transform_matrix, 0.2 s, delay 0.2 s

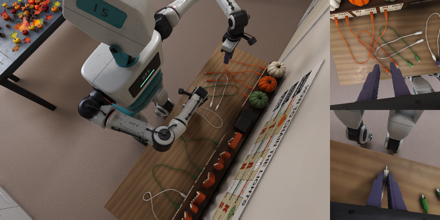R 291 104 16, -26 -2 -97, -10 100 1, 11. L 369 370 232, 6 0 -100, 0 -100 0, 26. Base. Camera 493 -247 1123, -25 22 -94, 82 57 -9
right matrix: -0.962 -0.096 -0.255 0.291 -0.095 0.995 -0.018 0.104 0.256 0.007 -0.967 0.016; gripper: 0.011
left matrix: 0.998 -0.001 0.063 0.369 0.000 -1.000 -0.004 0.370 0.063 0.004 -0.998 0.232; gripper: 0.026
base: 0.000 0.000 0.000

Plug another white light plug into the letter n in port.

right matrix: -0.965 -0.057 -0.256 0.293 -0.057 0.998 -0.007 0.099 0.256 0.007 -0.967 0.047; gripper: 0.000
